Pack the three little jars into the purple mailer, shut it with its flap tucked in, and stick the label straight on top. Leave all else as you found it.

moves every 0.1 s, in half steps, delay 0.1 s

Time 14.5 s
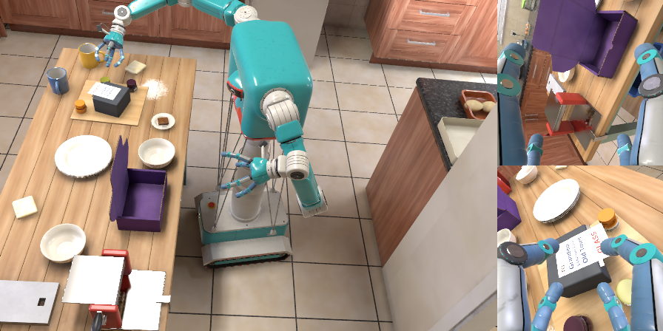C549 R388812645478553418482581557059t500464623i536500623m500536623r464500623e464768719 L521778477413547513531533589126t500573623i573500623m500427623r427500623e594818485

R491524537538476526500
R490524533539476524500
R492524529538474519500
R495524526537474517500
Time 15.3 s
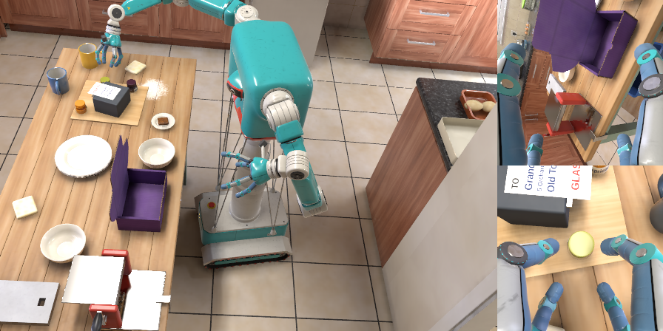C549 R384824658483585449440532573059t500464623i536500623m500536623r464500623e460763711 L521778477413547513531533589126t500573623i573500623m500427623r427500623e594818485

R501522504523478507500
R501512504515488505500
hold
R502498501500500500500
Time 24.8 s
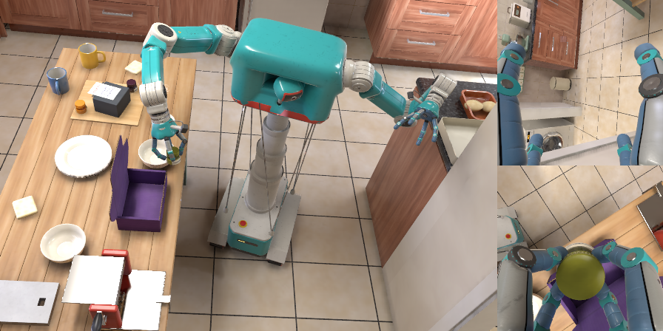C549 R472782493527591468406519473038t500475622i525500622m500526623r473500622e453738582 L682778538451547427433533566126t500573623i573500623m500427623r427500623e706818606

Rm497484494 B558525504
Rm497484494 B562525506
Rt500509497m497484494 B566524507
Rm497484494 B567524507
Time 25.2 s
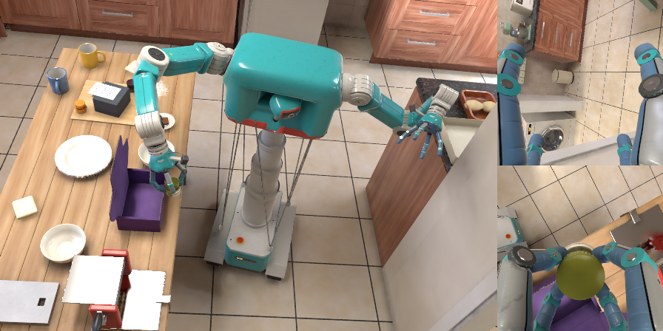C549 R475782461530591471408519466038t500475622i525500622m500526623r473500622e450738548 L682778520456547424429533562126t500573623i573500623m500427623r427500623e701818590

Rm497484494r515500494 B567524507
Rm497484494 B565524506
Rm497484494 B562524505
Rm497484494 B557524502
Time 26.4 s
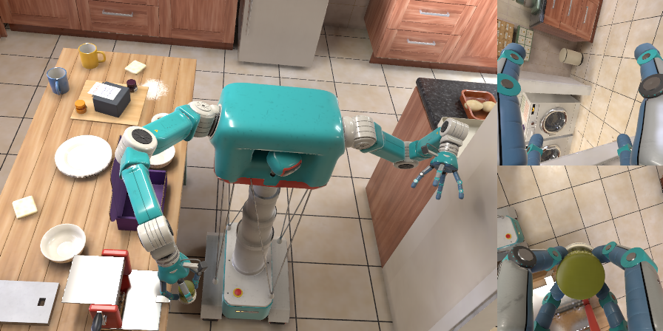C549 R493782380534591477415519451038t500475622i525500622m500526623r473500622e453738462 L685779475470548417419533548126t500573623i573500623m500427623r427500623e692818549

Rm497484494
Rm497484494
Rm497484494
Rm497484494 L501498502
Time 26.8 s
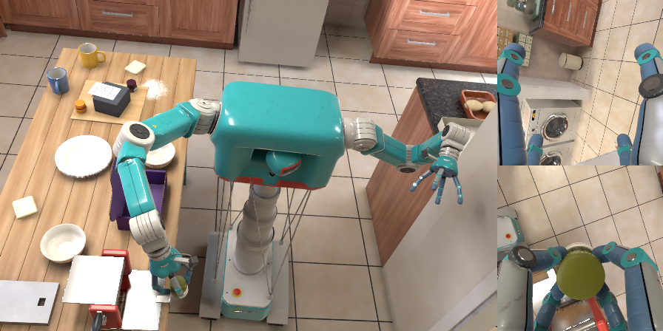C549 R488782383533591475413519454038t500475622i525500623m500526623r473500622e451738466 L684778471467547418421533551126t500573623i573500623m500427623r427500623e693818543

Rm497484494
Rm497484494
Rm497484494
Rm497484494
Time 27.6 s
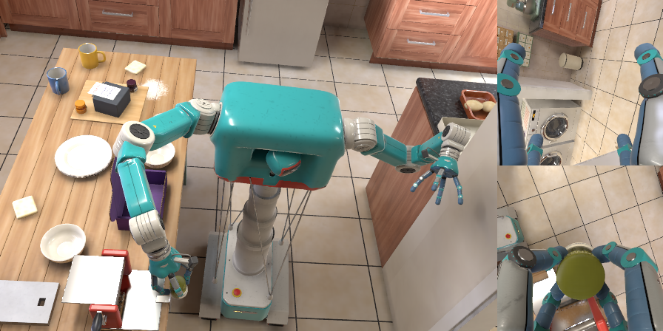C549 R487782383533591475413519454038t500475622i525500623m500526623r473500622e451738466 L684778470467547418421533551126t500573623i573500623m500427623r427500623e693818543

R496496505m497484494 B502499460
Rm497484494 L498498499 B504498452
R498498499m497484494r515500494 B506497445
R498498499m497484494 L499498498 B506496436
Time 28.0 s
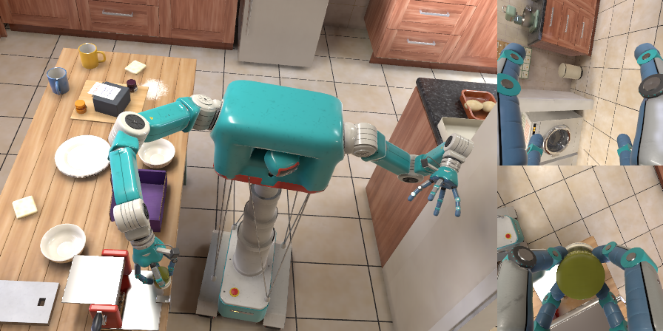C549 R473782391531591472409519463038t500475622i525500623m500526623r473500622e445738477 L677778457459547422426533559126t500573623i573500623m500427623r427500623e693818528

Rm497484494 B507495430
Rm497484494 B508493428
Rm497484494 L498498499 B508491428
Rm497484494 B508490425
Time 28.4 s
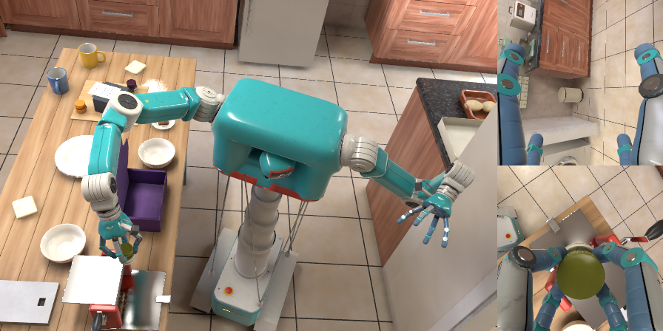C549 R446782408524591466403519482038t500475622i525500623m500526623r473500622e436738498 L660778431444547432440533573126t500573623i573500623m500427623r427500623e691818498

R499496502m497484494 B508488428
Rm497484494 B509485431
Rm497484494 B509483434
Rm497484494 B510481436
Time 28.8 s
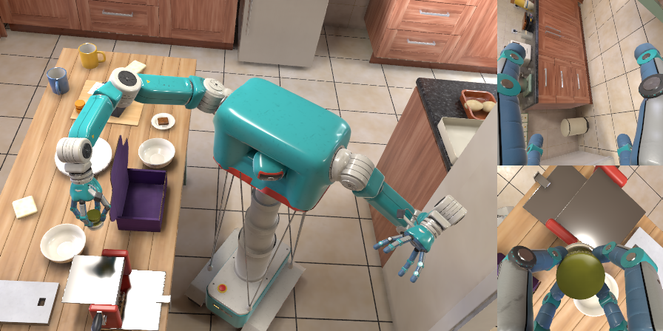C549 R421782435515591461402519506038t500475622i525500623m500526623r473500622e433738525 L634778406429547448459533585126t500573623i573500623m500427623r427500623e679818463

Rm497484494 B509479443
Rm497484494 B509477453
R502498499m497484494 B508476461
Rm497484494 B507474471
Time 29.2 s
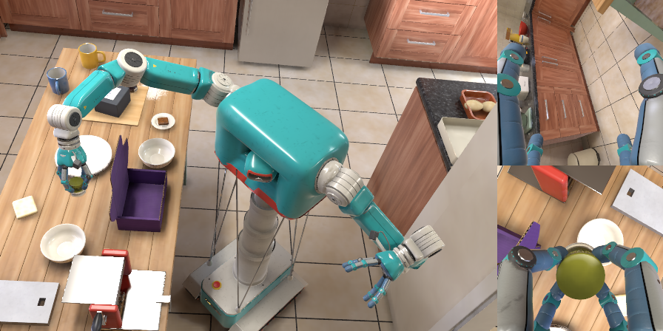C549 R404782464507591459406519527038t500475622i525500623m500526623r473500622e435738549 L605778389420547464479533592126t500573623i573500623m500427623r427500623e662818435

R502498499m497484494 B505473480
Rm497484494 L503498503 B503472488
R504494499m497484494 B502471494
Rm497484494 L507496504
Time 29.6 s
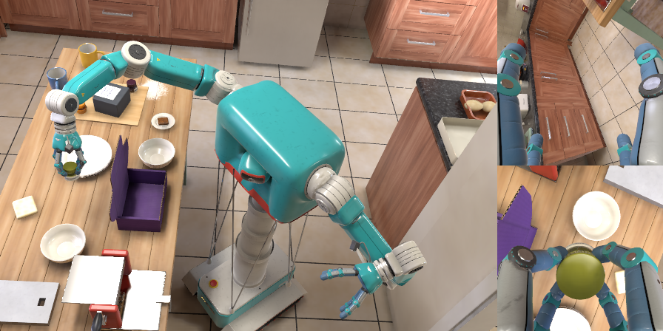C549 R397783475503591458409519536038t500475622i525500623m500526623r473500622e436738557 L591779383417548472487533594126t500573623i573500623m500427623r427500623e652818423

Rm497484494
Rm497484494
Rm497484494
Rm497484494
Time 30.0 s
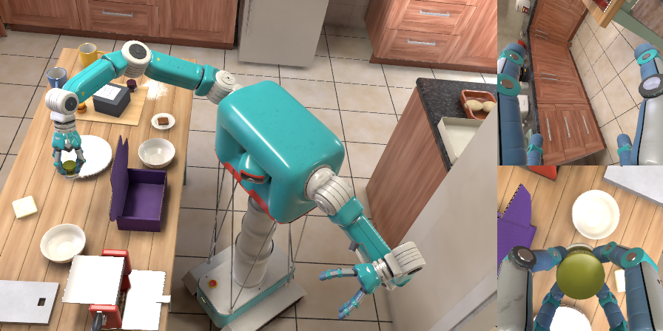C549 R397782476503591458409519536038t500475622i525500623m500526623r473500622e436738557 L590778383417547472488533594126t500573623i573500623m500427623r427500623e651818423

Rm497484494
Rm497484494
Rm497484494
R502496501m497484494
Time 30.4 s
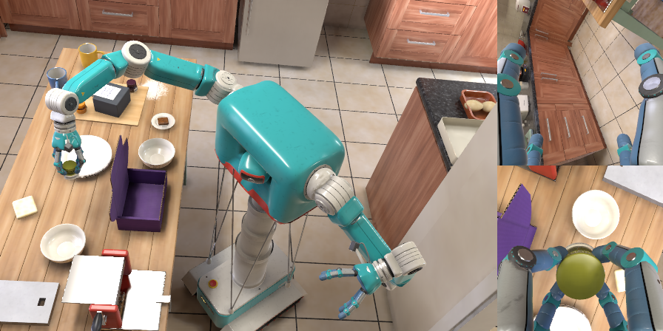C549 R397782476503591458409519536038t500475622i525500623m500526623r473500622e436738557 L590778383417547472488533594126t500573623i573500623m500427623r427500623e652818423

Rm497484494
R509492505500502500500m497484494 B500500500
R536470513501510498500m497484494
R565450521499516498500m497484494
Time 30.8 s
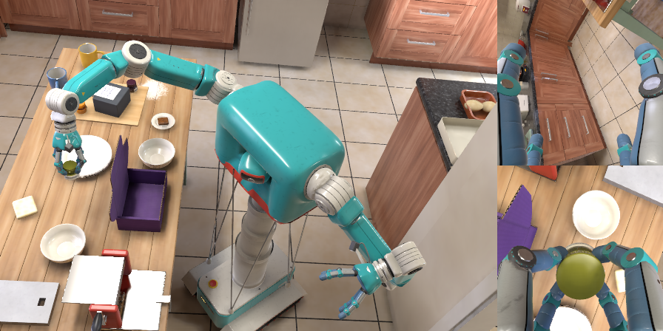C549 R397782475503591458409519536038t500475622i525500623m500526623r473500622e436738557 L590778382417547472487533594126t500573623i573500623m500427623r427500623e652818423

R585440529497516497500m497484494 L503496503
R589448532497516497500m497484494
R586462527497512497500m497484494 L498498499
R589474524494510498500m497484494e524470555
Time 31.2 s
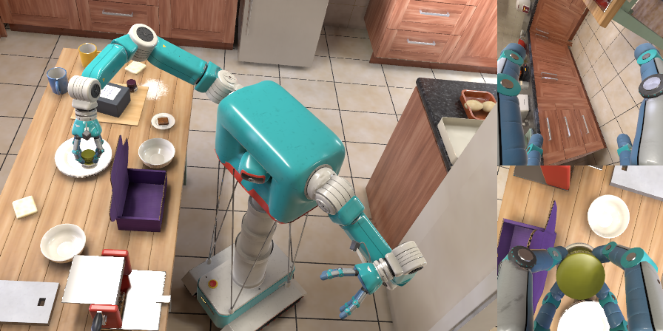C549 R414771480499590457414522547038t500475622i525500623m500526623r473500622e440729570 L591778383417547472487533593126t500573623i573500623m500427623r427500623e652818423

R595488524494508498500m497484494e523476550
R596502520496506499500m497484494e518484539
R592524512496506499500m497484494e512492524
R580546503498506499500m497484494r516500494e507494510
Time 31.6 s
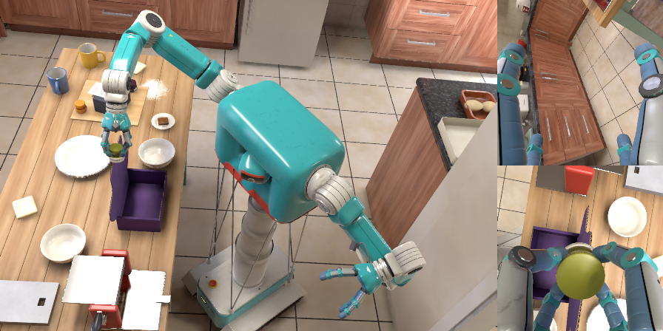C549 R434769485497588453418524551038t500475622i525500623m500526623r473500622e445724581 L590778383417547472487533594126t500573623i573500623m500427623r427500623e652818423

R563566498500504500500m497484494e500498494
R545580495500504500500m497484494e494502479
R529588492502504501500m497484494
R515592492504504501500m497484494 L502498501
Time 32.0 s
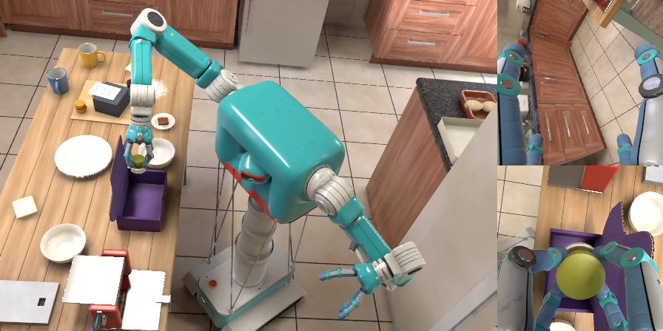C549 R448783484495588452420525554038t500475622i525500623m500526623r473500622e445724581 L590778382417547472487533594126t500573623i573500623m500427623r427500623e652818422

R505594489504506501500m497484494 L504498501
R498592491504506501500m497484494
R494590492504506501500m497484494e481526451
R490580493504506501500m497484494e485526452
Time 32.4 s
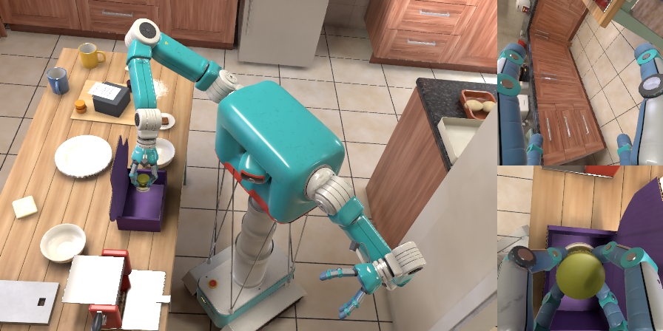C549 R449805482492589456422522558038t500475622i525500623m500526623r473500622e441728571 L590778383417547472487533594126t500573623i573500623m500427623r427500623e652818423

R490574493504506501500m497484494
R492560493504506501500m497484494
R494534498m497484494
Rm497484494
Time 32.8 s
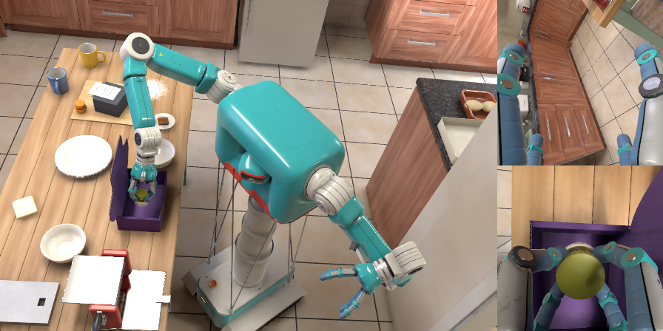C549 R447821480490591459424520562038t500475622i525500623m500526623r473500622e438734562 L590778383417547472487533594126t500573623i573500623m500427623r427500623e652818423

Rm497484494
Rm497484494
R498500499499502502500m497484494
R488518499499510502500m497484494
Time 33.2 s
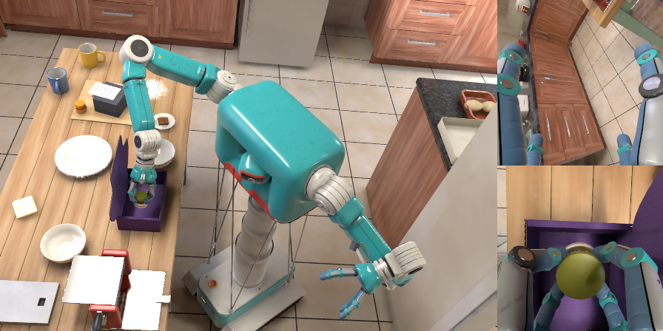C549 R447823480489591459425520563038t500475622i525500623m500526623r473500622e437735561 L590778383416547472487533594126t500573623i573500623m500427623r427500623e652818423

R482536499500516500500m497484494
R488548499500512500500m497484494
R496552499m497484494e490532476
R502552501m497484494
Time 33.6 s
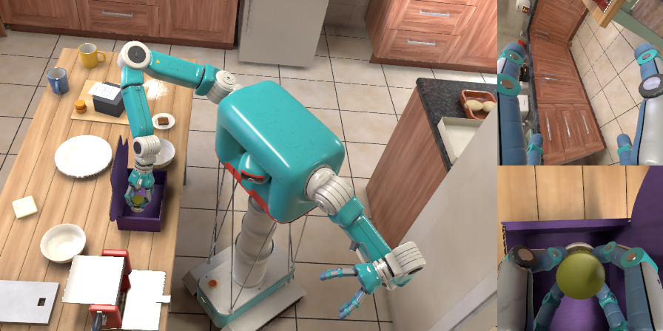C549 R443830480485590460430519569038t500475622i525500623m500526623r473500622e435740559 L590778383417547472488533594126t500573623i573500623m500427623r427500623e652818423

R502550501m497484494
R499544502m497484494
R499534502m497484494
R502526501m497484494
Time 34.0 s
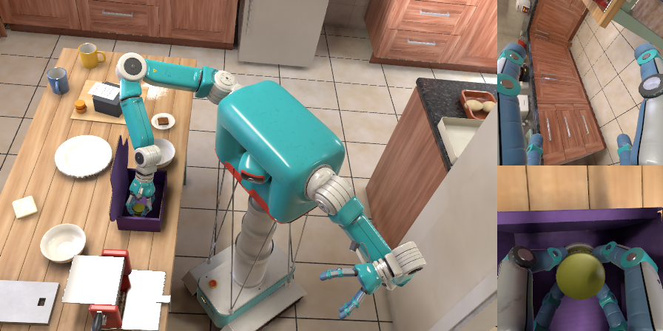C549 R443842480485590460430519569038t500475622i525500623m500526623r473500622e433748555 L590778383417547472488533594126t500573623i573500623m500427623r427500623e651818423

R502520501m497484494
R502510501m497484494
Ri487500495m497484494r514500495
R501504502m497484494
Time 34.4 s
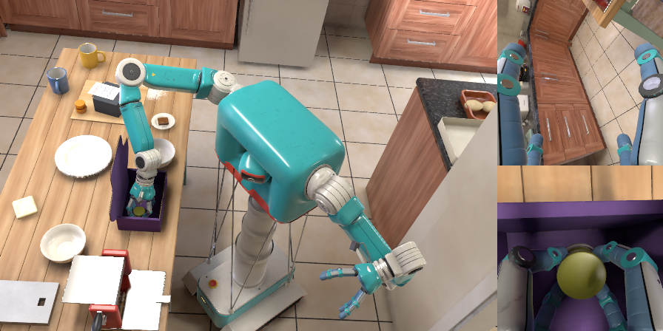C549 R443845480485590460430519569038t500475622i525500623m500526623r473500622e433752554 L591778383416547472487533594126t500573623i573500623m500427623r427500623e651818423

Rm497484494
Rt500507498i490500497m498489497r510500497
Rt500502499i497500499m499497499r503500499
Rt500499500i501500500m500501500r499500500
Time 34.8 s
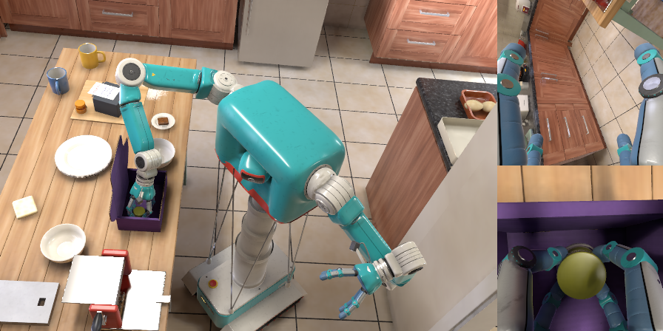C549 R443845480485590460430519569039t500474622i525500623m500527623r473500622e433752554 L591778383416547472488533594126t500573623i573500623m500427623r427500623e651818423

Rt500498500i502500500m500502500r498500500
R501504502t500497500i503500500m500503500r497500501
Rt500496500i503500500m500503500r496500501
Ri502500499m500503500r497500500
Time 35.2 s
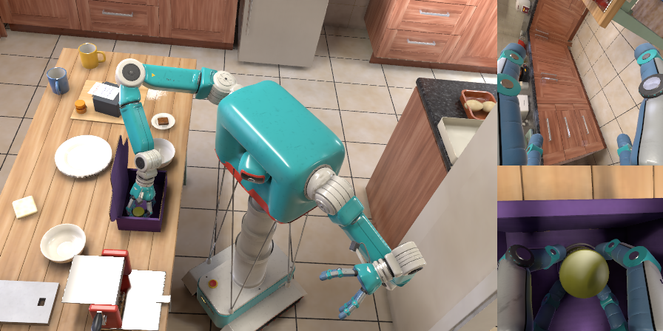C549 R443846480485590460430519569044t500472623i529500623m500529623r471500622e432752554 L590778383416547472488533594126t500573623i573500623m500427623r427500623e651818423

Rr500500499
R500490500i502500500r501500500
R500466500
R500442500e513450506
